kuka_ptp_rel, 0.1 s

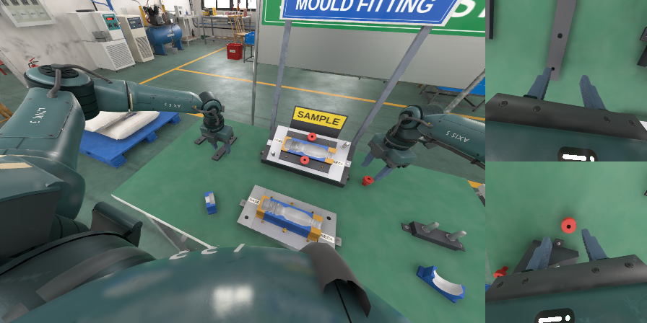R joints 89 23 -104 48 -81 78 -96, 623 -228 73, 1 0 -100, -86 -51 -1, 54. L joints 99 53 -116 91 -91 62 38, 527 314 59, 18 -1 -98, -2 -100 1, 52. Torso joints 417. Base. Head 24 46. Camera 103 33 496, 64 28 -72, 40 -91 0

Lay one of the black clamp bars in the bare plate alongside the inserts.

L: PTP_REL {A1 -0.38, A2 0.34, A3 0.24, A4 -1.44, A5 0.55, A6 -0.10, A7 -1.88}
